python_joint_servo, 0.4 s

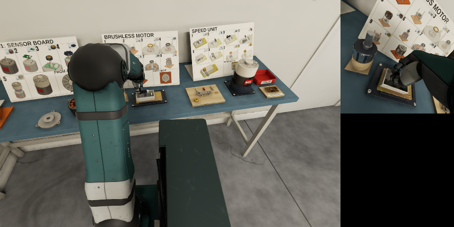R joints 90 25 103 15 7, 81 -595 70, 8 0 -100, -10 -100 -1, 7, tips 15 36 123, 23 55 124, 5 61 124. Torso joints 490. Base. Head -92 48. Camera -63 94 641, -2 -67 -74, -100 4 0
arm.servo_j([1.568, 0.437, 1.794, 0.267, 0.127])
arm.gripper.move(0.007)
arm.move_thumb(0.015, 0.036, 0.123)
arm.move_index(0.023, 0.055, 0.124)
arm.move_middle(0.005, 0.061, 0.124)
torso.move(0.490)
base.move(0.000, 0.000, 0.000)
head.move(-1.607, 0.836)

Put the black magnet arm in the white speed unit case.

arm.servo_j([1.568, 0.449, 1.802, 0.247, 0.127])
arm.gripper.move(0.000)
arm.move_thumb(0.017, 0.059, 0.113)
arm.move_index(0.021, 0.046, 0.120)
arm.move_middle(0.005, 0.046, 0.116)
head.move(-1.605, 0.837)
